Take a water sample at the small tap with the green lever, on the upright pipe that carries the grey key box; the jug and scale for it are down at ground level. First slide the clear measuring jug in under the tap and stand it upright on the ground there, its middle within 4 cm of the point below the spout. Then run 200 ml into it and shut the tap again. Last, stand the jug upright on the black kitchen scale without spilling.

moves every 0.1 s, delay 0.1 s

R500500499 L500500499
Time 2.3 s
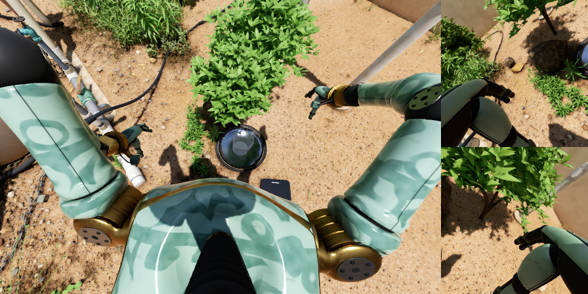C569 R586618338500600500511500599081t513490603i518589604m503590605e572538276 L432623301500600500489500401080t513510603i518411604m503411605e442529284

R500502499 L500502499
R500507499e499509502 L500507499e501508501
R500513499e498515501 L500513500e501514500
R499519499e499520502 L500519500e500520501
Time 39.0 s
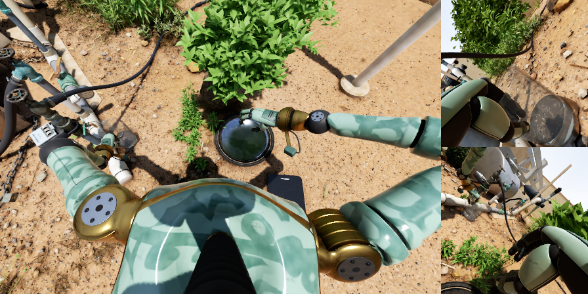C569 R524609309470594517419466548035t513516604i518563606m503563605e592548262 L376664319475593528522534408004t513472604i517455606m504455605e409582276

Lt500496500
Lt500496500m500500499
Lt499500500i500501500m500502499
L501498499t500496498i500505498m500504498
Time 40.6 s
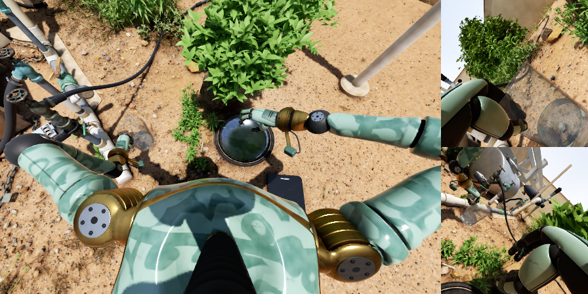C569 R524609309471594517419466548035t513516604i518563606m503563605e592548262 L402652313480589541503542409000t511470604i517459604m504456606e405569273

L519477485501526500500t505486495m500508496
L520476486500526500500
L522476493500526500500
L525475501501526499500
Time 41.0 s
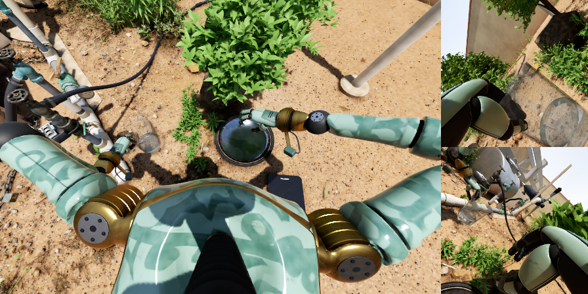C569 R523610310470594517419466548035t513516604i518563606m503563605e592550264 L410644309497589545468542415000t512470604i518459604m504456606e408562278

L527475504501525499500
L527475505500525500500
L527475505500526500500
L528476505501525499500
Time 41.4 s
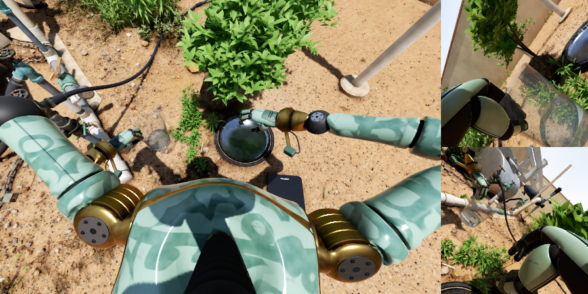C569 R523610310471594517419466548035t513516604i518563606m503563605e591550264 L423633311515589542438542433000t512470604i518459604m504456606e416553284

L533479505501523499500
L539482504501520500500t506486495
L548488502501514499500
L555495501501508499500
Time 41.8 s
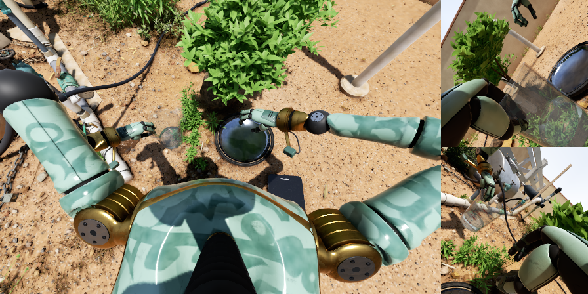C569 R523610310471594517419466548035t513516604i518563606m503563605e591550263 L441626313527589537422542454000t512470604i518459605m504456606e427546289

L558499501501506499500
L559499500500506499500
L559499499500506499500
L558499500501505499500
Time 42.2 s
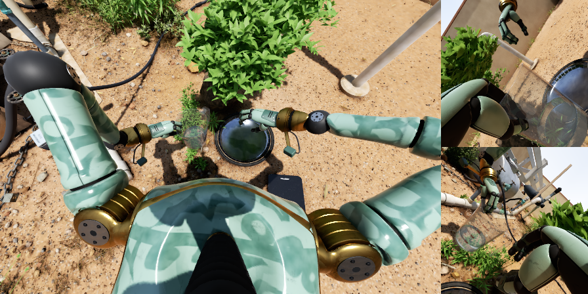C569 R523610310471594517419466548035t513516604i518563606m503563605e591550263 L467626313530589534417542462000t513470604i518458605m504456606e439543293

L558499500501505499500
L556498500500506499500
L548498499500505499500
L537499499500503498500
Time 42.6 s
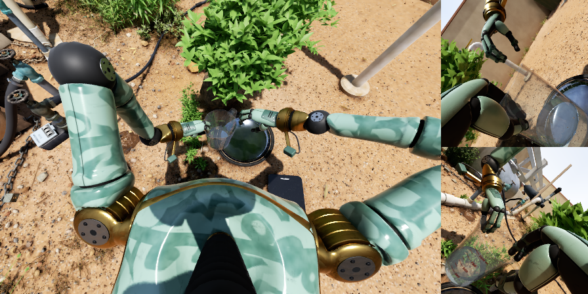C569 R523610310470594517419466548035t513516604i518563606m503563605e591550263 L491626313532589531414541469000t513470604i518458605m504457606e453543295

L521499500
hold
L500498500501500499500
Li500504498
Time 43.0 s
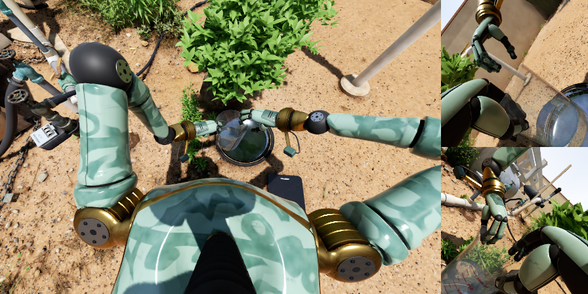C569 R522610310470594517419466548035t513516604i518563606m503563605e591550263 L496626313533589531414542470000t513470604i518458605m504457606e456543295

R500502499t500504500i500494500m500495500
R499512499500500501500t500505500i500493500
R499523499500500502500t500505500i500493499m500494499
R499528499500501503500t500504500i500493499m500494499
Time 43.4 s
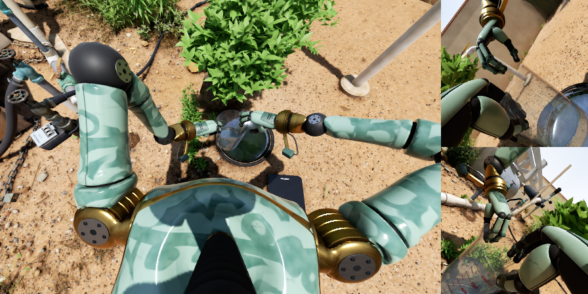C569 R522616310469594517419465548025t513520604i518557606m503558605e592555265 L496625313533589531414542471000t513470604i518458604m504457606e456543295

R499527499500501503500t500504500i500494500m500495500
R499525498500500503500t500504500m500496500
R499522499500500502500t500504500i500495500m500496500
R499513499t500504500i500494500m500495500 Lm500508496
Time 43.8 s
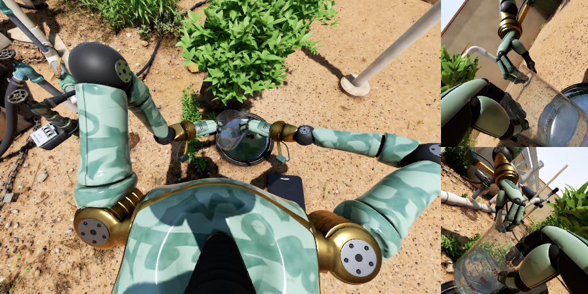C569 R522627310465592517421461548015t513524604i518551606m503553605e594568266 L496625313533589531414542470000t514470604i518458604m504457606e455543295

R500504499t500504500i500494500
R500500500500500500500t500504500i500494500m500495500
Rt500504500i500498499m500495500
Rt500505500m500495500 L499499500500500499500
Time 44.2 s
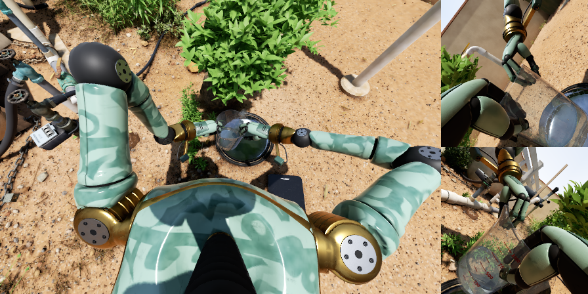C569 R522628310464592517422461548005t513529604i518546606m503547605e594570266 L496625313533589531414542470000t514470604i518458604m505457606e456543295

Rt500505500i500500499m500495500
Rt500505500m500501500
Rt500505500m500501499
Rt500503499i500498499m500496498 Li499504499m499508495
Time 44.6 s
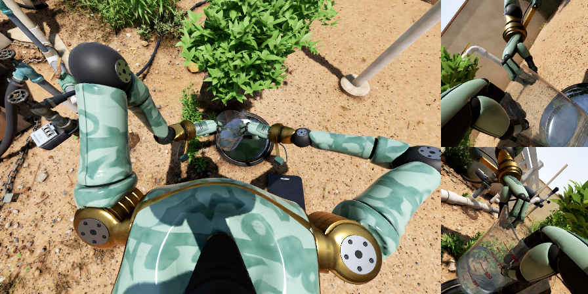C569 R522628310465592517422461548001t513533605i518546605m503547606e594569266 L496626313533589531414542470000t514470604i518458604m505457606e455543295

Rt501507497i499494498m500493498 L500499499
Rt501511495i499491496m501491497 L500500500t504489496i499503499m500506496
Rt501512495i499491496 Lt502496499i500501499m501502499
R500500499 L499498500t500501500i501499500m501500500
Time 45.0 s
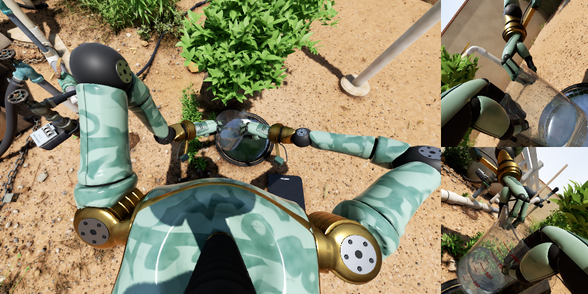C569 R522628310465592517422461548000t513534604i517545605m504545606e594569266 L496626313534589531414543470001t513470604i518457605m504456606e455543295

Lt500502500i501498500m501498500
Ri500492497 Lt500503500i500497500m501497500
Lt500504500i500495500m501496500
Rt501509497i500496499m499496498 L500500499t500511500i500486500m500486499
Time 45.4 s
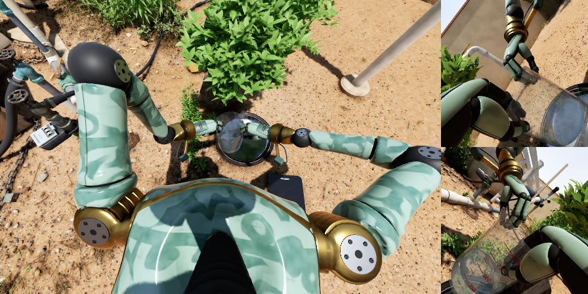C569 R522629310465592516421461548000t513533604i518544604m504544606e594569266 L496625313534589531415543470007t513474604i518454605m505453606e455543295

Lt500512500i500483501m499486499
Rt501510497 L500499499t500508500m499487499
L499492499m499493500
L498484499
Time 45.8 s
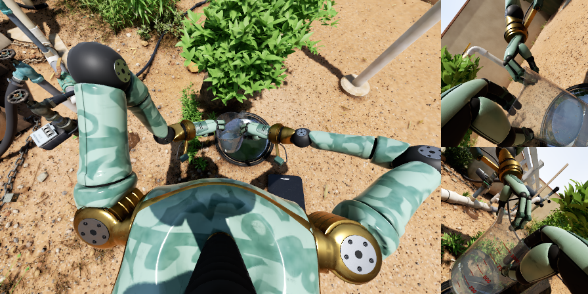C569 R522629310465592516421462548000t512532605i518544605m503544606e594569266 L496624313534589531415543470033t513484604i518438606m504438605e455541294

L497478499m499499500
L497476499
L498475499
R502499499 L498476499
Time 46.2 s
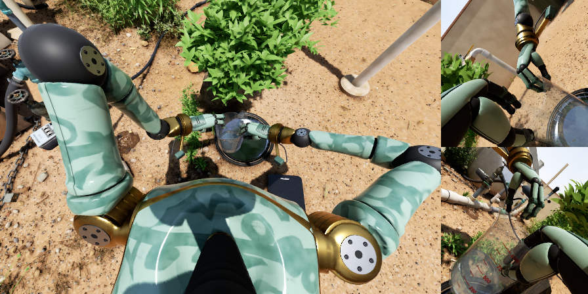C569 R522628310465592516421462548000t512532605i518544605m503544606e594569266 L495613313534589531415543470035t513484604i518437606m503437605e453532287

R511499494501502501500 L498486499
R521500489501504501500 L499496499
R530501484502505501500
R536502480503505501500t502512496
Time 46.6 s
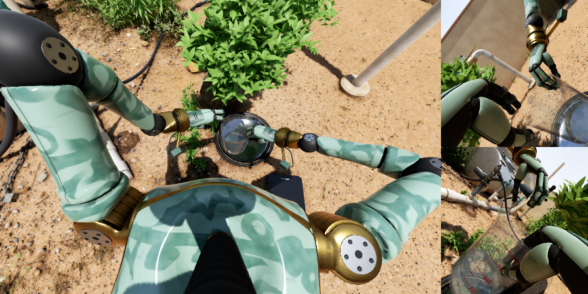C569 R530629305465592520424460552000t512532605i518544605m503544606e600571256 L495610313534589531415543470035t513484604i518437606m503437605e452529284

R540503479502506501500t503513495i499495498m501495497
R541503478502506501500t503514495i499494498
R540502478502506501500t503515494m501494497
R540503478502506500500e495513445
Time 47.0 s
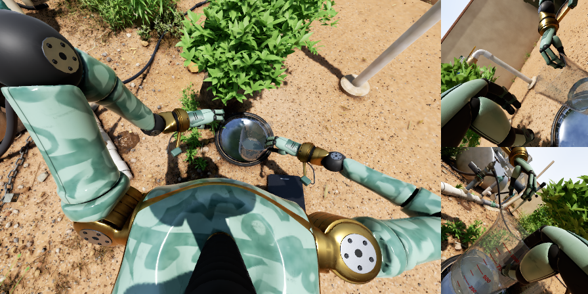C569 R548630296466590526430457557000t513532605i518544605m504544606e603575232 L495610313534589531415543470035t513484604i518437606m503437605e451529284

R539505476502506500500e491514448
R536507473502506501500
R532510469501506501500
R527513466500506500500
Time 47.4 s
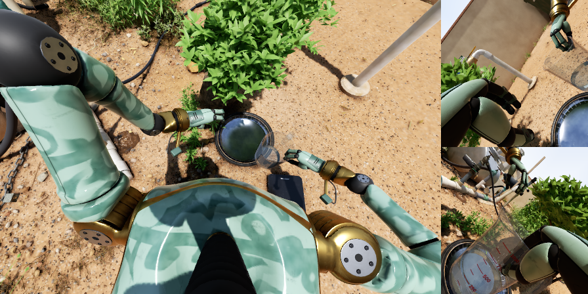C569 R565632284468589532436455562000t513533604i518544605m504544606e598579210 L496608312534589531415543471035t513484604i518437606m503437605e452527283

R524515463500506500500
R522516462500506500500
R522516462500506500500
R522516462500506500500
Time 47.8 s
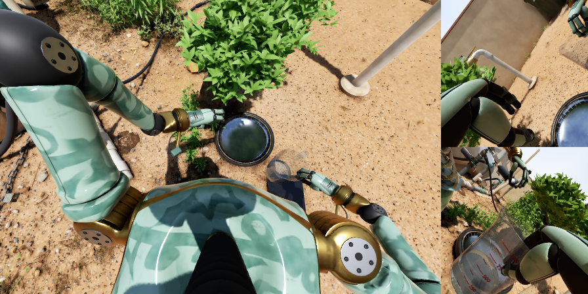C569 R576640268471589535442455568000t513532604i518544605m504544606e589581196 L495608312534589531415543471035t513484604i518437606m503437605e452527283

R521516463500505500500
R519515464500505501500e491499491
R517513469500505500500e498496497
R514510477499504500500e501497500
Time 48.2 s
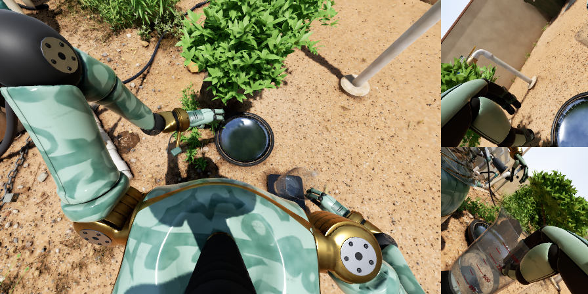C569 R584647252474589538449454572000t513532604i518544605m504544606e584582192 L496608312534589531415543471035t513484604i518437606m503437605e452527283

R508505487e500499500
R502501496500500500500t502512495i500496498m500495497e500500500
Rt502510497i500497499m500496498e501500501
hold
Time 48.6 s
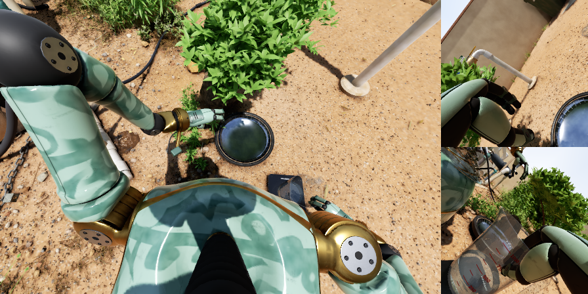C569 R586648249475589537450455574000t513532604i518544605m504544606e584582192 L495608312534589531415543471035t513484604i518437606m503437605e452527283

R500499500t502511496
R502507500
R505515500
R505518499
